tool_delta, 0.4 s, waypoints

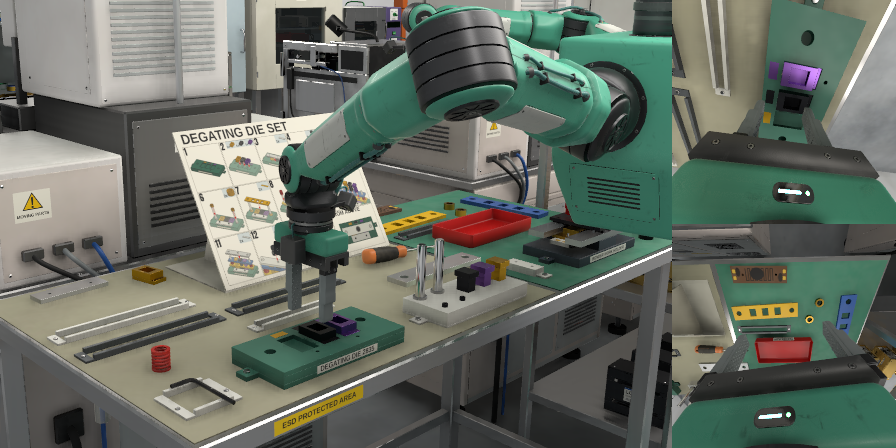R 189 277 1962, 1 100 -1, 60 0 80, 110. L -33 455 1184, -1 100 0, 70 0 -71, 56. Base. Camera 522, 0 27 96, 100 -1 0

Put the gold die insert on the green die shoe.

R501499501500500500500 L486419482499502490506 B500500500
